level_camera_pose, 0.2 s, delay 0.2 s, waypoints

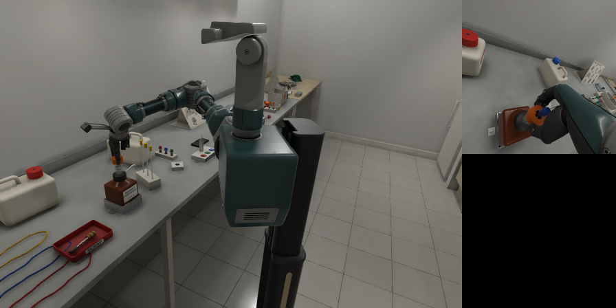R -416 526 1001, 0 100 0, -42 0 91, 35, tips 14 22 124, 24 72 125, 6 72 125, -10 43 56, -22 42 51. Base. Camera 745, 2 43 90, 100 -5 0
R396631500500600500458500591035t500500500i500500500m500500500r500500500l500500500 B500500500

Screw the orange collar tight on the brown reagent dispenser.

R396631501500600501505499600020t505517496i499492498m500493498
